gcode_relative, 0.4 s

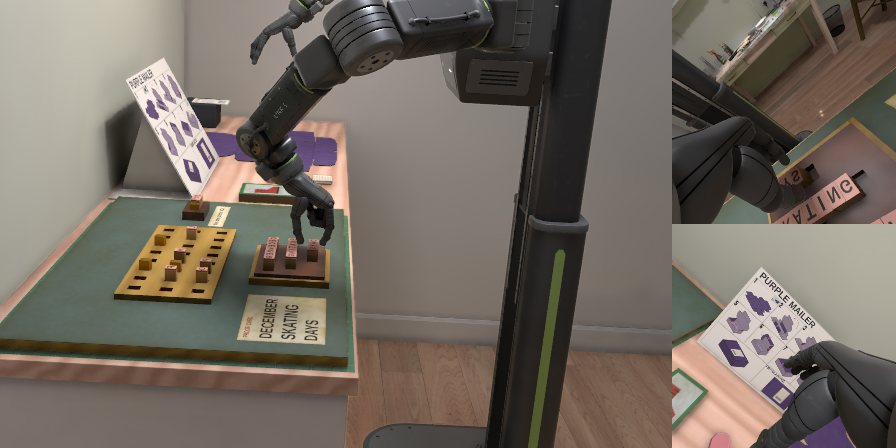R 476 -353 1100, 0 0 -100, 100 0 0, 81, tips 13 -10 103, 18 89 104, 3 90 105, -11 90 102, -24 88 86. L 366 248 872, 3 0 -100, 100 5 3, 15, tips 13 -20 105, 13 -59 106, 5 -36 58, -8 -33 52, -18 -34 47. Base. Camera 359 1654 1343, -2 -95 -30, -100 0 6

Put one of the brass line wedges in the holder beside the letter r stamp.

T2 G91 G1 X44.1 Y16.3 Z7.7 A1.7 B-11.4 C35.5 S14.2
T2 M100 (middle) 0.0 0.3 2.4
T2 M100 (ring) 0.1 0.3 2.3
T2 M100 (little) 0.9 1.1 1.6
